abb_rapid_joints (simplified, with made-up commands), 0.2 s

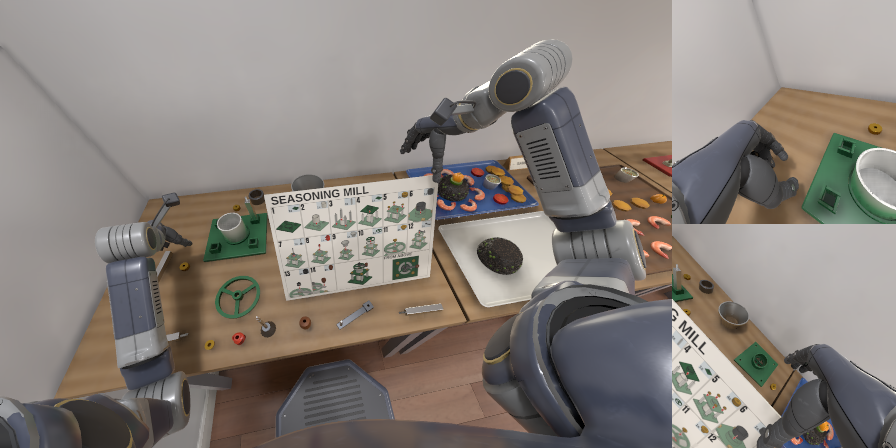R joints 58 77 -49 100 69 -96 15, 503 -278 301, 0 0 -100, 97 25 0, 96, tips 15 -12 123, 21 106 124, 4 106 125, -13 107 122, -28 104 102. L joints 49 25 -36 102 3 -81 49, 532 357 95, 28 -21 -94, -63 -78 -2, 15, tips 15 -26 124, 15 -68 126, 6 -43 74, -10 -40 66, -21 -39 60. Torso joints 628. Base. Camera 108 -13 622, 61 -10 -79, -17 -99 0
T_ROB_R: MoveAbsJ [57.5,77.0,-49.4,100.1,69.4,-96.3,14.9], v10, fine, tool0;
T_ROB_R: g_MoveTo 96.0;
T_ROB_R: Set_thumb [15.0,-12.0,123.1];
T_ROB_R: Set_index [21.1,105.7,124.2];
T_ROB_R: Set_middle [4.0,106.3,125.3];
T_ROB_R: Set_ring [-12.5,106.7,121.6];
T_ROB_R: Set_little [-28.1,104.4,102.2];
T_ROB_L: MoveAbsJ [48.6,24.8,-36.2,102.2,3.0,-81.3,48.8], v10, fine, tool0;
T_ROB_L: g_MoveTo 14.8;
T_ROB_L: Set_thumb [15.1,-26.1,124.1];
T_ROB_L: Set_index [14.9,-68.3,125.5];
T_ROB_L: Set_middle [6.4,-43.4,73.9];
T_ROB_L: Set_ring [-9.9,-40.1,66.0];
T_ROB_L: Set_little [-21.4,-38.7,59.8];
Set_torso [627.8];
Set_base [0.0,0.0,0.0];

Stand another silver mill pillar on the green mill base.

T_ROB_L: MoveAbsJ [49.8,22.6,-34.7,101.9,-5.9,-84.1,55.6], v300, fine, tool0;
T_ROB_L: g_MoveTo 14.7;
T_ROB_L: Set_thumb [15.0,-26.2,124.1];
T_ROB_L: Set_index [14.8,-67.9,125.5];
T_ROB_L: Set_middle [6.4,-43.7,74.0];
T_ROB_L: Set_ring [-10.0,-40.0,66.0];
T_ROB_L: Set_little [-21.2,-38.6,59.8];
Set_base [-0.1,0.0,0.0];
